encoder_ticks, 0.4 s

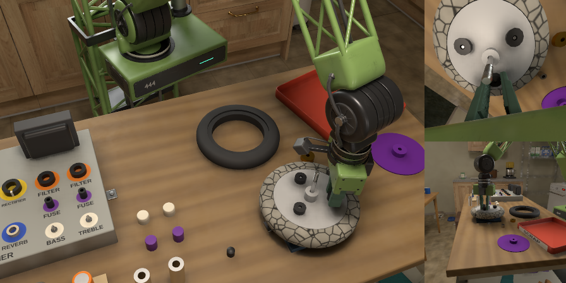R joints 1 35 103 0 41 -52, 836 -17 66, 0 0 -100, -77 63 0, 21. Torso joints 567. Base. Camera 1106 -507 769, -55 40 -73, 58 81 0
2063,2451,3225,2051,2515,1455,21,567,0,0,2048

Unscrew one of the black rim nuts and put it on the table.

2063,2451,3223,2052,2517,1029,0,567,0,0,2048
